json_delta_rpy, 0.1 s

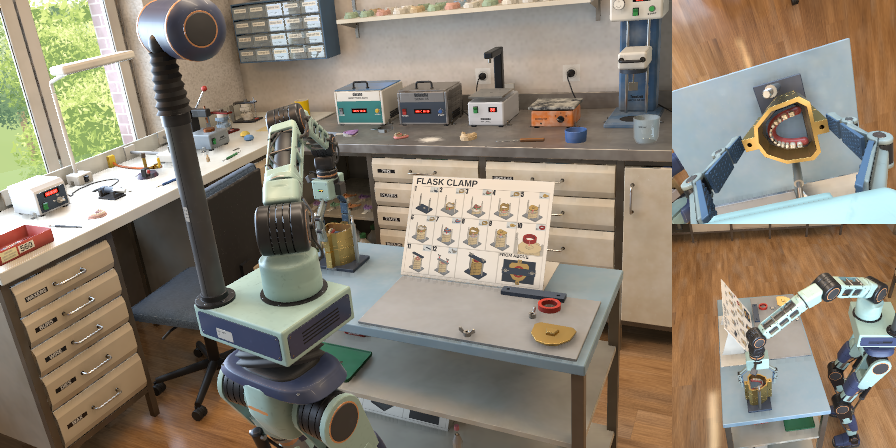R 575 348 113, -1 0 -100, 99 15 -1, 131. Base. Camera -885 -972 893, 69 62 -36, 62 -77 -13

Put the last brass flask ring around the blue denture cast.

{"arm": {"grip": 0.98}}
